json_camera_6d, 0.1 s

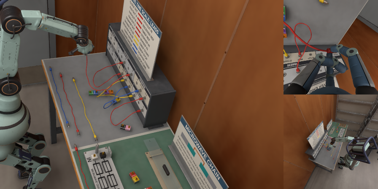R -332 -249 1940, -6 28 96, -13 -96 27, 17, tips 0 28 101, 11 2 143, -10 2 143. Base. Camera 1418, 16 -72 -68
{"arm": {"position": [-0.332, -0.249, 1.940], "rotation": [-0.990, 0.109, -0.091, -0.130, -0.955, 0.267], "gripper": 0.017, "thumb": [0.000, 0.028, 0.101], "index": [0.011, 0.002, 0.143], "middle": [-0.010, 0.002, 0.143]}, "base": [0.000, 0.000, 0.000]}

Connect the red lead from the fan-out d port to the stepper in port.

{"arm": {"position": [-0.304, -0.242, 1.908], "rotation": [-0.999, 0.012, 0.039, 0.001, -0.955, 0.297], "gripper": 0.014, "thumb": [0.000, 0.028, 0.101], "index": [-0.008, -0.001, 0.132], "middle": [0.009, -0.001, 0.131]}, "base": [0.000, 0.000, 0.000]}
